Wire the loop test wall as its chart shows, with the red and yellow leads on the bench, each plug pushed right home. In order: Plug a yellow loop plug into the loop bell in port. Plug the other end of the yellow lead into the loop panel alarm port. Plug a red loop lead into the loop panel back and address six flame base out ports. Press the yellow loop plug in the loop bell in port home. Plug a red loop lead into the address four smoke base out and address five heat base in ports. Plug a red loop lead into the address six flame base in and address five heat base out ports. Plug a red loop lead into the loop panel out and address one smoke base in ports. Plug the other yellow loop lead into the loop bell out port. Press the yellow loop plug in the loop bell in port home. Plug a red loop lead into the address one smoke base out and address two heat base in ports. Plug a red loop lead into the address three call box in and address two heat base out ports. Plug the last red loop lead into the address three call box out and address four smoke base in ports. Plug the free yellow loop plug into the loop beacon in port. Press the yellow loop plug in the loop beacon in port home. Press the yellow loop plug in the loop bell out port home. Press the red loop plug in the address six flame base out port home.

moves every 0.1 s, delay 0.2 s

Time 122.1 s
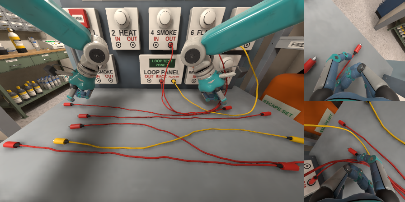C532 R565550332563578497422563503000t500524579i516500623m500495597r483500624e584474296 L424550336437577501423437501000t500476580i517500623m500505596r483500623e419461296 E500532

Rt500500505
Lt500500505
Rt500500506
R500498499 Lt500500506
R500498499500499500500 L500499500
R501500496501493500500 L497502500
R502503493501485500500t500499504 L494506500
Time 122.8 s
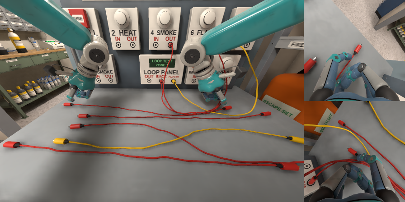C532 R565550332563578497422563503000t500524580i516500623m500495596r483500624e584474296 L425550336437577501423437501000t500476579i517500623m500506596r483500623e419461296 E500532

R503505491500479500500 L490510501500499499500t500501504
R504507492500478500500 L488512501
R506510496500485500500 L489511501500499500500
R509512499500493500500t500500505 L491509500
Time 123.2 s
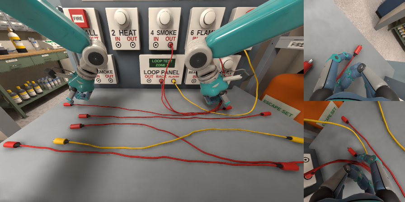C532 R566552330562578512424563485000t500524579i516500623m500495597r483500624e589472295 L421553337437578500422437501000t500476579i517500623m500505596r483500623e417464296 E500532

R510512501 L494507500t500500505
R509509501t500500506 L496504499
R505504501 L498501499t500500506
L499499499
